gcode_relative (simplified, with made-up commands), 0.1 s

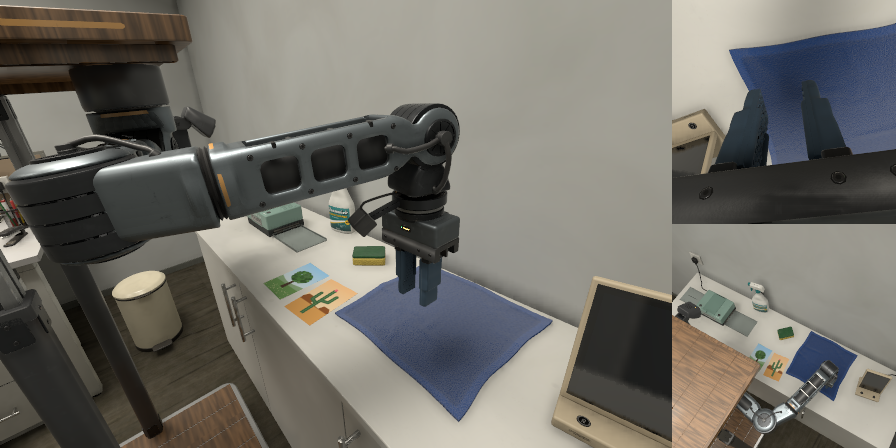R 552 -528 192, 0 0 -100, 2 100 0, 30. Camera 245 -777 471, 52 76 -39, 80 -60 -9

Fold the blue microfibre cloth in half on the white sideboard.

G91 G1 X0.5 Y-6.5 Z-13.5
